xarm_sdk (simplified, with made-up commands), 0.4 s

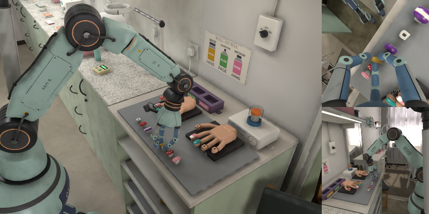R 422 23 930, -27 -15 -95, 85 44 -31, 19, tips 0 -21 147, 14 7 148, -14 8 148. Base. Camera 287 -707 1619, 15 80 -58, 98 -18 -1
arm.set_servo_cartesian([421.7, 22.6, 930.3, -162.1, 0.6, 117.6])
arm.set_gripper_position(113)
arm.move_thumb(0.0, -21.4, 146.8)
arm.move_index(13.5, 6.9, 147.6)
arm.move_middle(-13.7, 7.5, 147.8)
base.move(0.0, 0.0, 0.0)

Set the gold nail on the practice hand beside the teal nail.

arm.set_servo_cartesian([421.7, 22.6, 933.7, -162.1, 0.6, 117.6])
arm.set_gripper_position(23)
arm.move_index(1.9, 5.6, 142.6)
arm.move_middle(-2.0, 7.1, 143.0)
base.move(-0.1, 0.0, 0.0)
